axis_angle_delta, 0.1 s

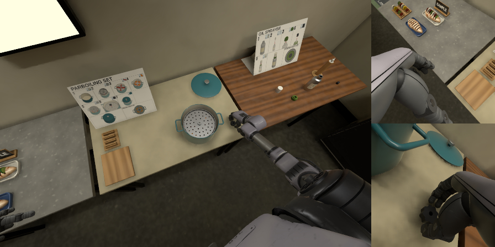R 361 -530 26, 0 -1 -100, 97 -24 0, 42, tips 15 18 124, 23 76 125, 5 75 125, -11 40 66, -27 37 60. L 426 385 446, 3 -51 -86, -47 -77 44, 96, tips 15 12 123, 26 -105 124, 5 -106 125, -16 -106 122, -40 -102 103. Base. Head -35 66. Camera 209 -34 933, 33 -23 -91, -57 -82 0

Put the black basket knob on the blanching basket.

right position: 0.0 0.0 0.0; gripper: 3.6; thumb: 0.0 0.3 0.0; index: 0.0 -0.4 0.0; middle: 0.0 -0.5 0.0; ring: 0.0 0.0 0.0; little: 0.0 0.1 0.0
left position: 0.0 0.0 0.0; thumb: 0.0 0.0 0.0; index: 0.0 0.0 0.0; middle: 0.0 0.0 0.0
